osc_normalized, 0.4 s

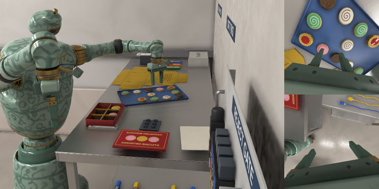R 641 -437 269, 0 1 -100, 71 -70 -1, 110. L 489 516 67, 0 -2 -100, -42 -91 2, 50. Base. Camera 1315 -1041 651, -48 80 -35, 86 50 -3

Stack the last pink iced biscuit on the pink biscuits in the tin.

[0.000, 0.000, 0.000, 0.000, 0.000, 0.000, -1.00, 0.015, 0.191, -0.100, 0.000, 0.000, 0.000, 0.08, 0.000, 0.000, 0.000]
